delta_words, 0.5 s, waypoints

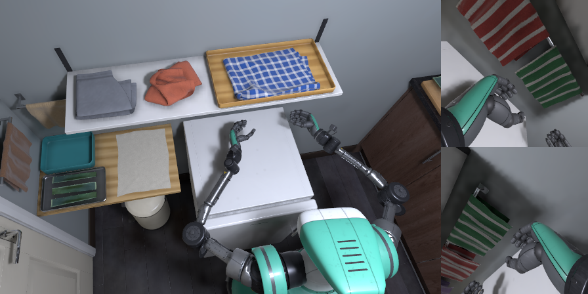R 396 1214 816, -97 4 24, 25 8 97, 30, tips 15 23 124, 21 69 125, 4 68 125, -13 69 122, -28 71 109. L 180 1217 758, 77 4 64, 64 -7 -77, 44, tips 15 -17 125, 21 -77 125, 4 -77 125, -13 -77 122, -27 -80 109. Base. Camera 1360, 4 88 47, 100 -4 0

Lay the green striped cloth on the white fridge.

R right 7 up 6 away 51 tipaway 0 close 15t501508499i500494499m500497500r500498500l500498500 L right 0 open 1t500500500i500500500m500499500r500500500l500500500 B500500500
